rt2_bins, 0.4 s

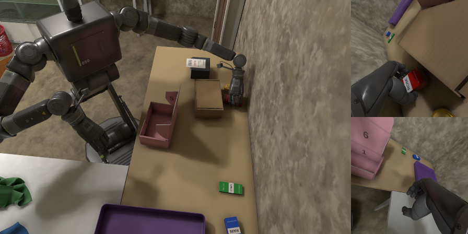R 395 -173 195, 0 -1 -100, 92 39 0, 35, tips 15 22 124, 21 72 125, 4 72 126, -12 73 122, -27 74 109. L 496 553 18, 13 9 -99, -59 81 0, 45, tips 15 -16 124, 21 -76 125, 4 -76 125, -13 -76 122, -28 -74 109. Base. Camera 970 -247 1053, -45 37 -81, 62 78 1

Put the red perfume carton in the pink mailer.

0 128 128 128 128 128 128 162 128 128 128 128 128 128 128 128 128 128 128 128 128 128 128 128 129 164 128 128 128 179 128 126 128 128 131 128 128 131 128 128 128 128 128 129 128 128 128 128
